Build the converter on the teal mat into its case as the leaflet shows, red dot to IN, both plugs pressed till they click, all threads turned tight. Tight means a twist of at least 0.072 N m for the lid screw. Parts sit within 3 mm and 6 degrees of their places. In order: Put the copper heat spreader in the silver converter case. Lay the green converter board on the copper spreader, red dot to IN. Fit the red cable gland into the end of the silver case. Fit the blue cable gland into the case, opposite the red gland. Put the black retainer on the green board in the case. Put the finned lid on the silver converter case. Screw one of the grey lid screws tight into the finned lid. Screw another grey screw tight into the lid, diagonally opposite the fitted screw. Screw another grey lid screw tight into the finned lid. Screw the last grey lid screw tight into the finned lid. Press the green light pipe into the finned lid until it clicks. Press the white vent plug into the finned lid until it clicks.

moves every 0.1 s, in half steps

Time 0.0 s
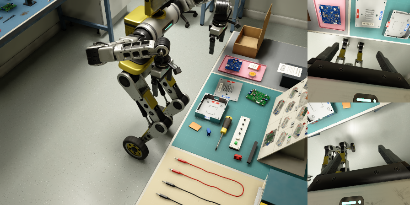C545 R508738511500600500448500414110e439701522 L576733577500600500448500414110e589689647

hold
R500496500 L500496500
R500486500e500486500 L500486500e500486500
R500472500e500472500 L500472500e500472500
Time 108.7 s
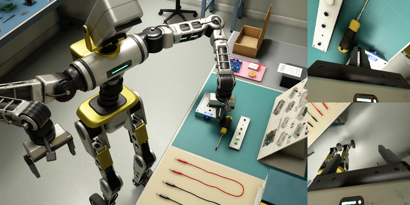C545 R425702386500600500425500434110e363665418 L574776499500600500401500514008e567695566

L500500500500582500500
L500500500500602500500
L500500500500604500500e503494496
L500500500500604500500
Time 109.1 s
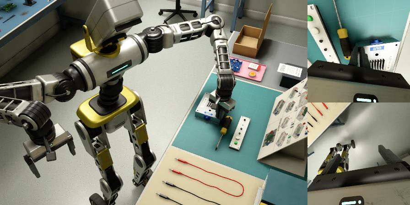C545 R425702386500600500425500434110e363665418 L574776499500600500439500579007e567695566

L500500500500606500500
L500500500500606500500
L500500500498604501500
L500500500498604501500
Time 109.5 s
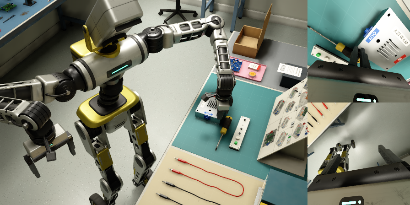C545 R426702386500600500425500434110e363665418 L574776499499600500513500599008e567695566

L500500500500604500500e503494496
L500500500500604500500
L500500500500606500500
L500500500498606501500
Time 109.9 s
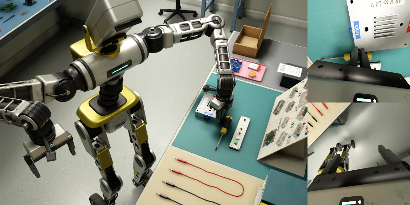C545 R426702386500600500425500434110e363665418 L574776499500600500579500562007e567694566

L500500500500598500500
L500500500500560500500
L500500500500522500500
hold
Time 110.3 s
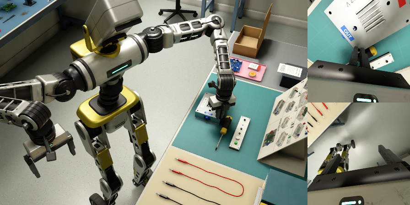C545 R426702386500600500425500434110e363665418 L574776499500600500596500529007e567694566

hold
L500500500500500500510
L500500500500500500508
hold
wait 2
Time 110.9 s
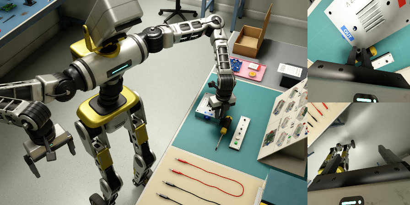C545 R426702386500600500425500434110e363665418 L574776499500600500596500529015e567694566

hold
L500492500
L502484499500498500500
L504478500500486500500
L511478499500466500500
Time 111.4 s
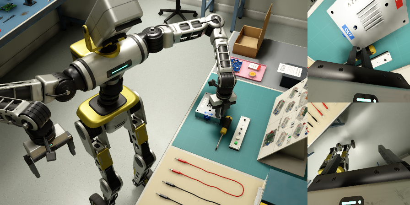C545 R425702386500600500425500434110e363665418 L575773499500600500594500533015e567694566

L522480500500434500500e501492502
L534482501500406500500e501492502
L540486500500394500500e502496499
L542492500500392500500e503498496
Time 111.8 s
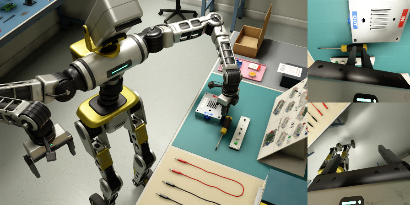C545 R425702386500600500425500434110e363665418 L581769499499600500557500582015e567693567

L542496500500392500500e504498494
L542498500500390500500e505498491
L542500500500390500500e506498488
L543502501500392500500e505500487
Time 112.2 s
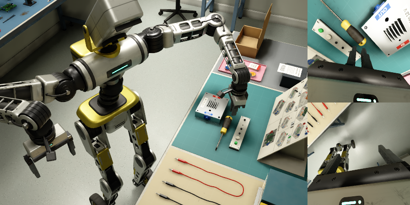C545 R425702386500600500425500434110e363665418 L591768499500600499479501598015e568692564

L543506501500392500500e506500486
L542508500502392499500
L540510500500392500500
L538514501500392500500
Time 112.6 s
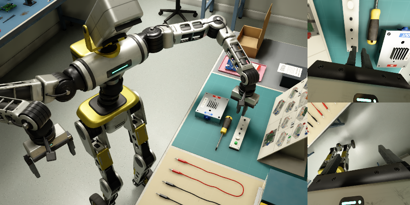C545 R426702386500600500425500434110e363665418 L600770499500600500415500552015e569693561

L532520502500398500500
L524522499500410500500e508500480
L515518499500434500500e504500485
L506512499500458500500
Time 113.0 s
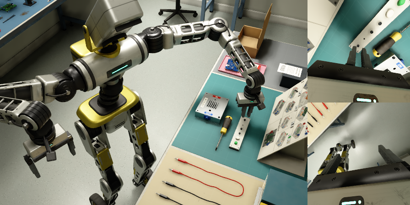C545 R426702386500600500425500434110e363665418 L605774499500600500401500490015e570694557

L501508502500480500500
hold
hold
hold
L499510498
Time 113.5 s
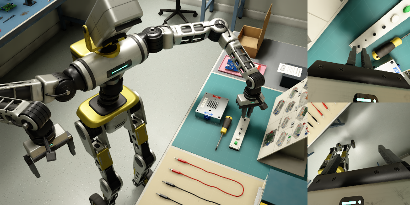C545 R425702386500600500425500434110e363665418 L605775499500600500402500481015e570694557

L501520497
L502526499
L501524502
L498516501
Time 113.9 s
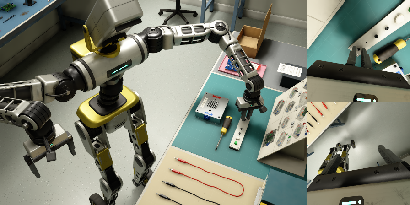C545 R426702386500600500425500434110e363665418 L606780499500600500402500481015e571696555

L500510500
hold
hold
hold
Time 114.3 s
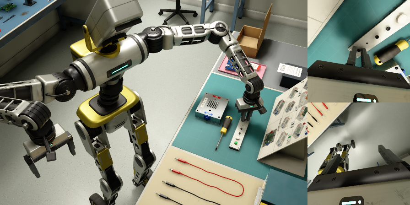C545 R426702386500600500425500434110e363665418 L606781499500600500402500481015e571696555

L500500500500500500485
hold
hold
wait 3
L500490500
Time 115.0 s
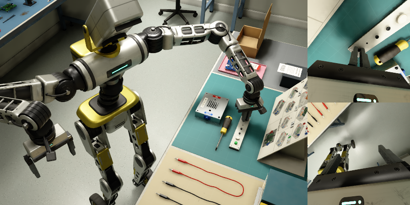C545 R425702386500600500425500434110e363665418 L606781499500600500402500481008e571696555

L500478500
L500464500
L498458501500498500500
L490458507502484499500
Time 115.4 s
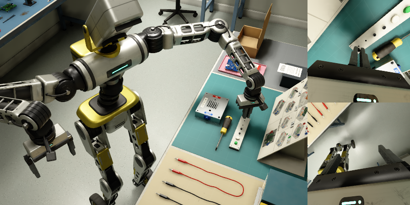C545 R426702386500600500425500434110e363665418 L605774499500600499402500480008e570694557

L480464519502466499500
L467470532500436500500
L457476543498408501500
L450484549498394501500
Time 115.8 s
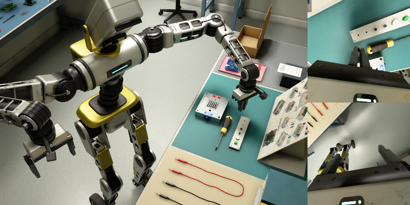C545 R426702386500600500425500434110e363665418 L600768504501600500415501448008e566693567

L449488551500390500500
L447492552501390502500
L447494552501390502500
L447498552500390500500
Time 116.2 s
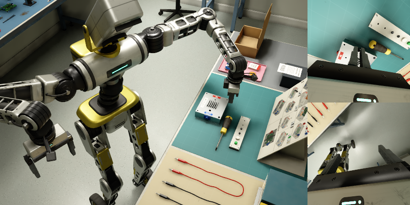C545 R425702386500600500425500434110e363665418 L588766517501600500490500401008e559694581

L447500550500390500500e451508555
Re500502500 L447502550498392501500e448514554
L447504550498392501500e445514551
L449506551500390500500e445506547
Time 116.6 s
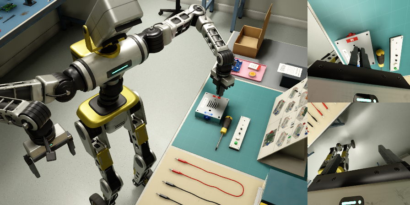C545 R425702386500600500425500434110e363665418 L578766526501600500557499418008e548696593

L449512551501392502500e443506543
L453516545500398500500e443510539
L459520540500410500500
L475520526500434500500
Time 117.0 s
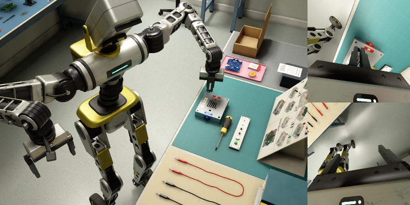C545 R425702386500600500425500434110e363665418 L566769538501600500599499489008e536697601

L488518512500458500500
L495510504500480500500
L498504501
hold
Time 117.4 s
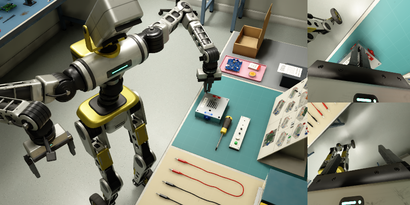C545 R425702386500600500425500434110e363665418 L564771540500600500600499508008e534697602

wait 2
L501502502
L501506502
L501508502
L503510501
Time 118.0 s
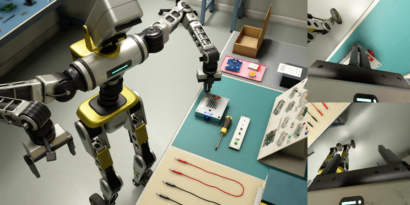C545 R425702386500600500425500434110e363665418 L565773540500600500600500508008e534697602

L500512500
L500512500
L500508500
L500506500
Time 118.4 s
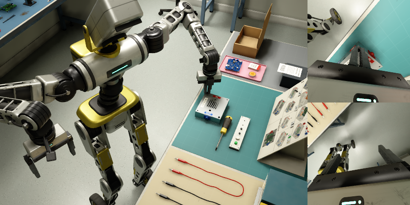C545 R425702386500600500425500434110e363665418 L565775540501600500600499508008e535697601

hold
hold
L500502500500548500500e500500500
L500502500501598502500
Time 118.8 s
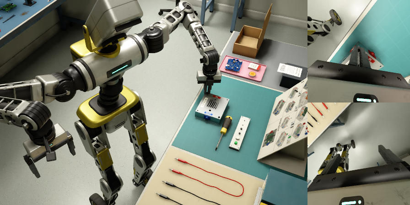C545 R425702386500600500425500434110e363665418 L565775540501600500600499495008e535697601

L500502500501618502500e503492501
L500502500500620500500
L500502500500620500500
L498502501501618502500e502496499
